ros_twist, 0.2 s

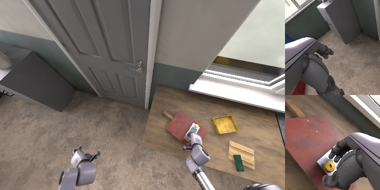R 201 -375 60, 0 1 -100, 80 -60 -1, 41, tips 15 19 124, 23 75 126, 5 75 125, -11 40 66, -27 38 59. L 293 325 179, 13 2 -99, -61 -79 -9, 96, tips 15 12 123, 26 -105 124, 5 -106 125, -16 -106 122, -40 -102 103. Base. Head -15 63. Camera 221 -16 952, 44 -12 -89, -26 -97 0

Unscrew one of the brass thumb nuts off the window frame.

right_twist: {linear: {x: 0.003, y: 0.000, z: 0.001}, angular: {x: -0.01, y: -0.02, z: -2.04}}
right_gripper: {position: 0.041}
right_thumb: {thumb_x: 0.000, thumb_y: 0.000, thumb_z: 0.000}
right_index: {index_x: 0.000, index_y: 0.000, index_z: 0.000}
right_middle: {middle_x: 0.000, middle_y: 0.000, middle_z: 0.000}
right_ring: {ring_x: 0.000, ring_y: 0.000, ring_z: 0.000}
right_little: {little_x: 0.000, little_y: 0.000, little_z: 0.000}
left_twist: {linear: {x: 0.000, y: 0.000, z: 0.000}, angular: {x: 0.00, y: 0.00, z: 0.00}}
left_gripper: {position: 0.096}
left_thumb: {thumb_x: 0.000, thumb_y: 0.000, thumb_z: 0.000}
left_index: {index_x: 0.000, index_y: 0.000, index_z: 0.000}
left_middle: {middle_x: 0.000, middle_y: 0.000, middle_z: 0.000}
left_ring: {ring_x: 0.000, ring_y: 0.000, ring_z: 0.000}
left_little: {little_x: 0.000, little_y: 0.000, little_z: 0.000}
cmd_vel: {linear: {x: 0.000, y: 0.000}, angular: {z: 0.00}}
head: {pan: 0.00, tilt: 0.00}
